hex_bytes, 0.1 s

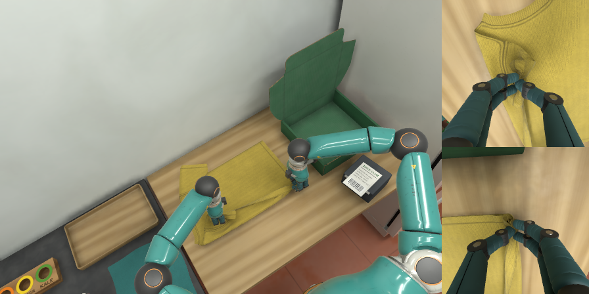R 110 1155 569, 0 100 -1, 51 0 -86, 0, tips 0 -9 145, 12 4 146, -12 3 146. L -174 1135 452, 0 100 1, -18 -1 98, 0, tips 0 8 144, 12 -2 145, -12 -3 146. Base. Camera 1189, -12 83 54, 99 15 0

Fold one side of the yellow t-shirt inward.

7FF7E7811800800800FFF80080080080080080080080080081D8328388057FE869FFF800800800800800800800800800800800800
